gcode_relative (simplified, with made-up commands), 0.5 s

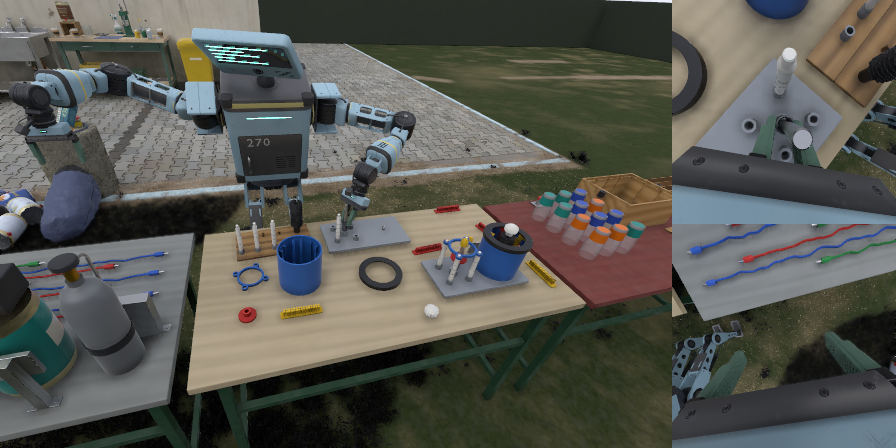R 222 -709 329, 0 0 -100, 0 -100 0, 110. L 422 260 89, 21 -37 -91, -87 -49 0, 23. Base. Camera 1403 -49 833, -78 21 -59, 23 97 4

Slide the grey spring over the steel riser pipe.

T2 G91 G1 X-0.7 Y0.4 Z-0.7 A0.0 B0.0 C0.0 S33.8
